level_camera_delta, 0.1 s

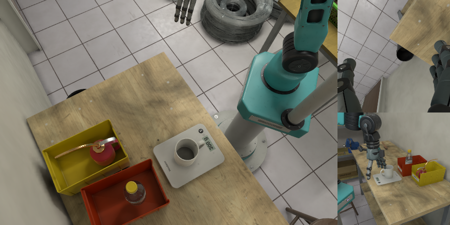R 84 671 667, -2 100 0, -33 -1 -94, 104, tips 0 -61 122, 19 58 124, 0 58 124, -19 58 124. Camera 984, 3 92 40, 100 -3 0

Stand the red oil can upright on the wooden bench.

R485515467500494512482t500510499i500490499m500490499r500490499
